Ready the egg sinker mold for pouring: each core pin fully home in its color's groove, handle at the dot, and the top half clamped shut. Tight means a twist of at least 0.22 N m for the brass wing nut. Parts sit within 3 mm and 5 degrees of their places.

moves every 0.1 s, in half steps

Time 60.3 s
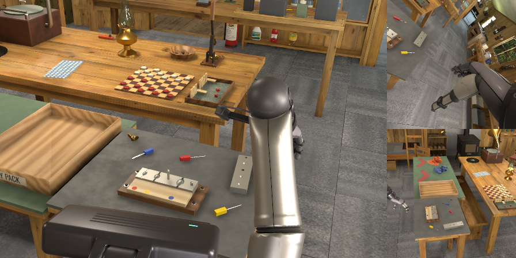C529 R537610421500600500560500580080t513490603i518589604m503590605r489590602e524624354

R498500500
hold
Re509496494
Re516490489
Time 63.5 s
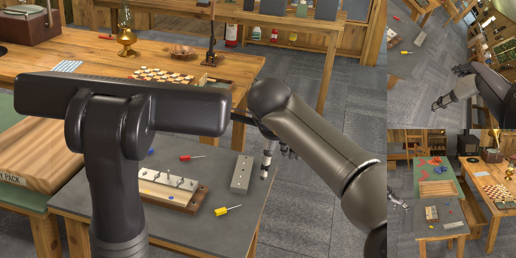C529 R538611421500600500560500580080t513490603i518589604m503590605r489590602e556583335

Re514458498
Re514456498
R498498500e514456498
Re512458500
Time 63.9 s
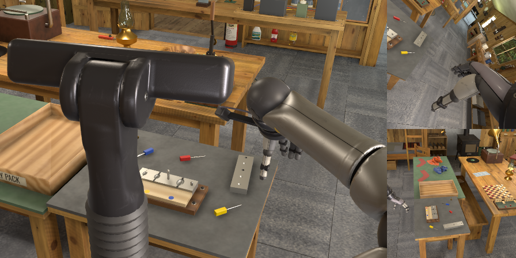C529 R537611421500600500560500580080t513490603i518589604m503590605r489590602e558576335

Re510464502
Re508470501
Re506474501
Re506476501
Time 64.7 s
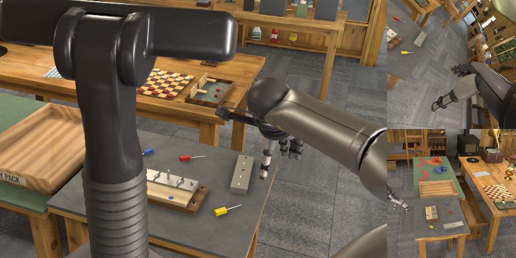C529 R537611421500600500560500580080t513490603i518589604m503590605r489590602e560568335

Re502492500
hold
hold
hold
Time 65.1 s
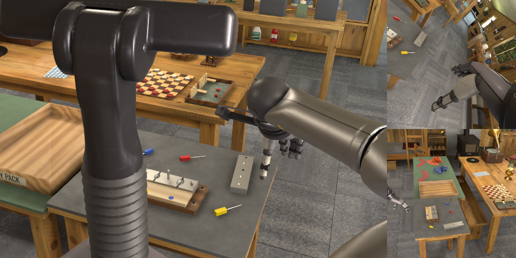C529 R537611421500600500560500580080t513490603i518589604m503590605r489590602e560567336

hold
R498498500
B503504503
B507511507
B513520511
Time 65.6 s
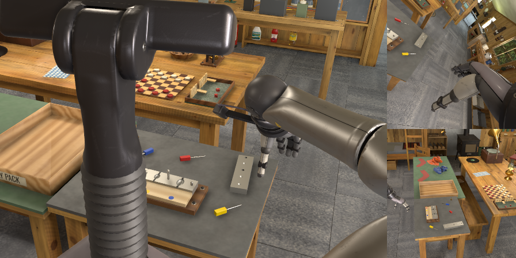C529 R536610423500600500559500581080t513490603i518589604m503590605r489590602e559567338

B518528516
B523535520
B526541524
B530547527
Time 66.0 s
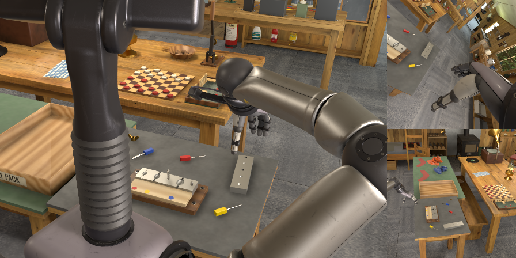C529 R523610446500600500554500584080t513490603i518589604m503590605r489590602e553567359

B532552531
B535556533
B537559535
B538561536
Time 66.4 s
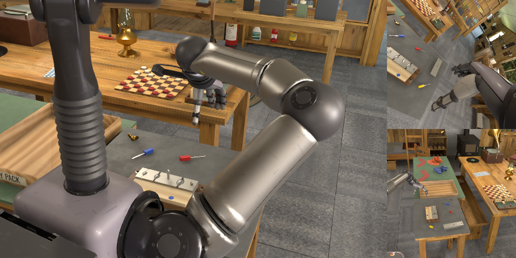C529 R501610476500600500545500589080t513490603i518589604m503590605r489590602e540567391

B538562536
B538562536
B538561535
B536558534
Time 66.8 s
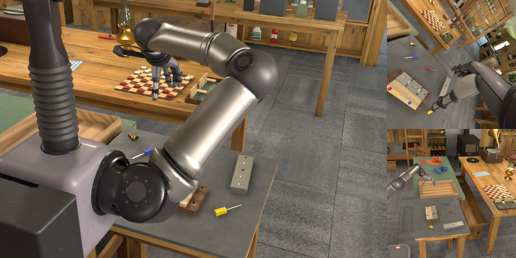C529 R474611507500600500536500593080t513490603i518589604m503590605r489590602e522567426

B534555532
B532550530
B529545527
B525539523
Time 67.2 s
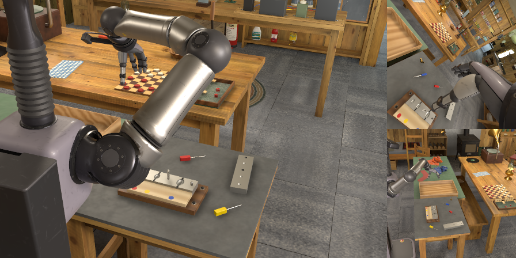C529 R450611530500600500528500596080t513490603i518589604m503590605r489590602e504567454

B520532519
B516525515
B511517511
B506510506
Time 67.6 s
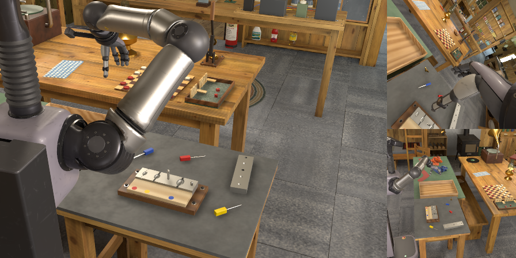C529 R438611539500600500524500597080t513490603i518589604m503590605r489590602e493567468

hold
hold
hold
hold
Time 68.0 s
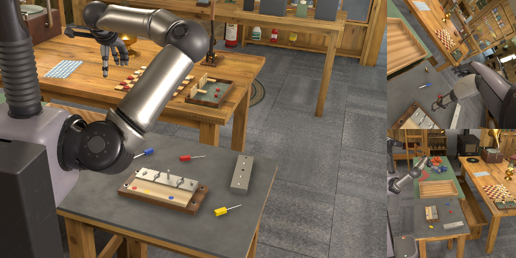C529 R439610539500600500524500597080t513490603i518589604m503590605r489590602e493567469

hold
hold
hold
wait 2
Ri501500500r500493501
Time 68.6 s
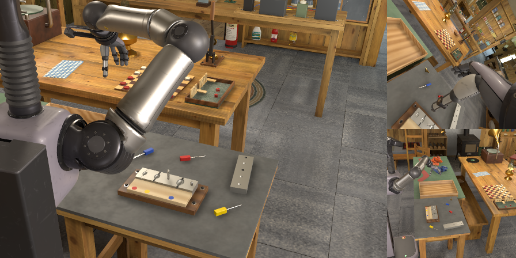C529 R438610539500600500524500597080t513490603i518589604m503590605r489590602e493567469

Rm501500500r500468497
Ri502500500m502500500r501447476
Rr502453458
Rr502474460
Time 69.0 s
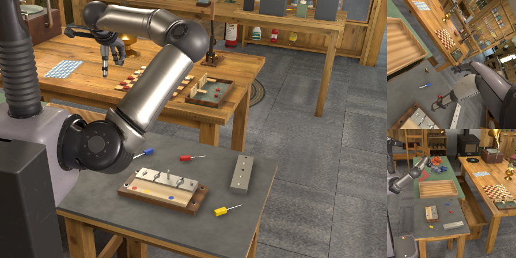C529 R438610539500600500524500597080t513490603i520589604m505590605r491535573e493567469

Rr501493476
hold
Rr500500495
R507506493500508500500t500508501i500489501m500492500
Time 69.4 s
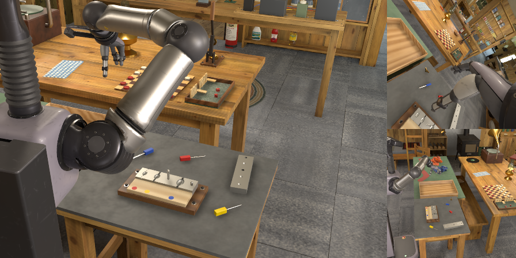C529 R438610539500600500524500597080t513489603i520589604m505590605r492533557e493567469

R523520484500520500500t500512501i500485501m500488500r500501497
R544540471500540500500t500512501m500488500
R564558459500556500500t500512500i500489500m500488500
R578572449500570500500t500512500i500488500m500488500
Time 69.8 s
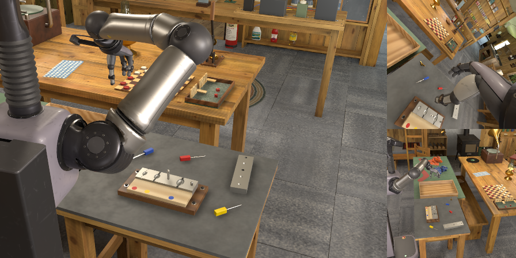C529 R446617534499600500545500589056t513504605i520572605m505575605r492534555e494567466

R587578444500576500500t500512500i500488500m500488500
R589580443500578500500t500512500i500489500m500488500
R589580443500580498500t500510500i500495500m500492500
R590582441498580498500t500503500i500496500m500495500
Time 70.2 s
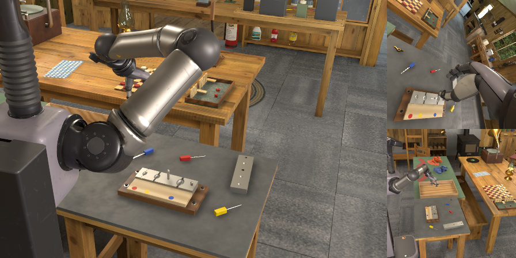C529 R459628526499600500575500567032t513516605i520560606m505562605r492534555e498569463

R590582441498580498500t500503500m500496500
R590582441500580500500t500502499i500497499m500498499
R589582443500580500500t501514497i499492498m500493498r500500498
R591582443500580500500t500504499i500498499m500498499r500500499
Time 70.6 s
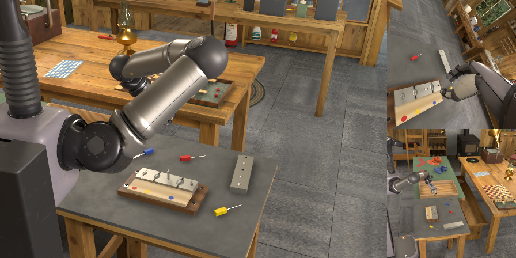C529 R475644516499600500597501522019t513524603i519555604m505557604r492534555e503573461

R589582443498580498500t501511498i500495499m500494499r500500498
R590582441498578498500t499495501i501505501m500503501r500500501e539550489
R590580441498578498500
R590582441500578500500
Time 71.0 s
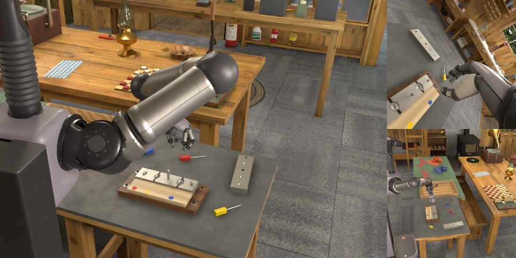C529 R490657507499600500598501479022t513523604i520558605m505558605r492534555e509580460

R590582441500580498500t500496501
R589582443500580498500
R587582442498578498500
R587582442500578500500
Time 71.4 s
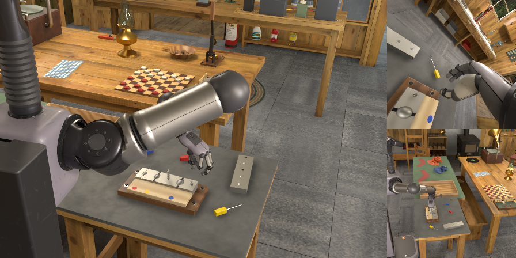C529 R503669499500600500582500443026t513520604i520559605m505559605r492534555e515589455

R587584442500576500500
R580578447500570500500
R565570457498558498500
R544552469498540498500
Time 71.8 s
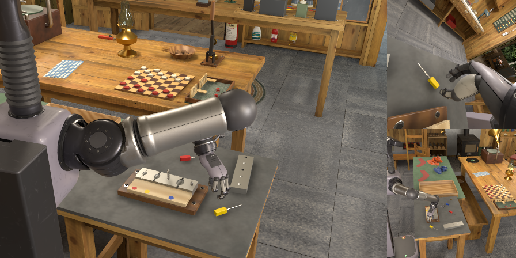C529 R517682490499600500554500416026t513520604i520559605m505559605r492534555e519597450

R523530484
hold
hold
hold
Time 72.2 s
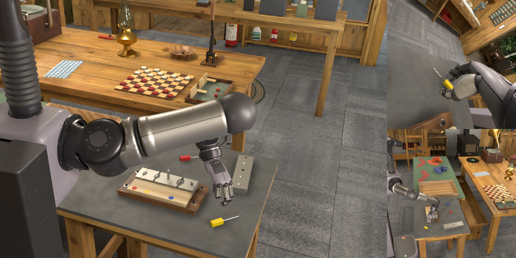C529 R520686488500600500545500411026t513520604i520559605m505559605r492534555e519599450

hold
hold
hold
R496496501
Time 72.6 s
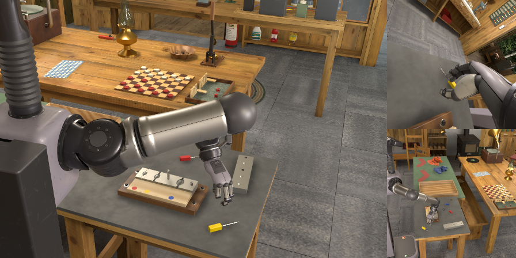C529 R520686488500600500546500411026t513520604i520559605m505559605r492534555e519599450

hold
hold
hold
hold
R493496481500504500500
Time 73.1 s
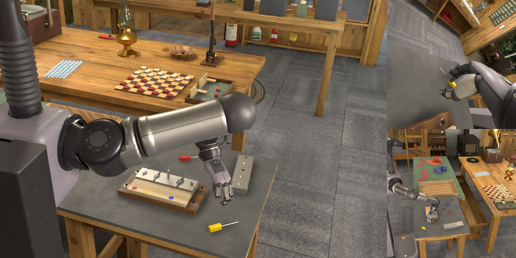C529 R519685488500600500546500411026t513520604i520559605m505559605r492534555e519599450

R489494459500508500500
R482492432500512500500e517532416
R478492417502514500500
R475500421502514500500
